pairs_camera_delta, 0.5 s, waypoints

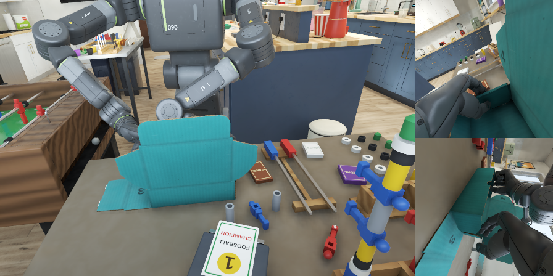R -164 88 641, 2 87 -49, 98 -10 -14, 21, tips 15 29 125, 23 65 126, 6 65 125, -10 41 65, -21 40 59. L 59 86 673, 30 92 24, -95 30 2, 5, tips 17 -38 124, 23 -57 124, 6 -57 124, -10 -44 57, -22 -41 51. Base. Camera 450, -5 -87 -48

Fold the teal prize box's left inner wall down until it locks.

R: position x=-56 y=-19 z=+2 rotation rx=+14.6 ry=+13.8 rz=+9.9 grip=+22 thumb thumb_x=+0 thumb_y=-12 thumb_z=+0 index index_x=+0 index_y=+11 index_z=+0 middle middle_x=+0 middle_y=+11 middle_z=+0 ring ring_x=+0 ring_y=+0 ring_z=+0 little little_x=+0 little_y=+0 little_z=-1 | L: position x=+1 y=+6 z=+4 rotation rx=+0.3 ry=+0.1 rz=-1.1 grip=-5 thumb thumb_x=+0 thumb_y=-14 thumb_z=-5 index index_x=-1 index_y=+5 index_z=-1 middle middle_x=-1 middle_y=+5 middle_z=-2 ring ring_x=+0 ring_y=+1 ring_z=+0 little little_x=+1 little_y=+0 little_z=+1
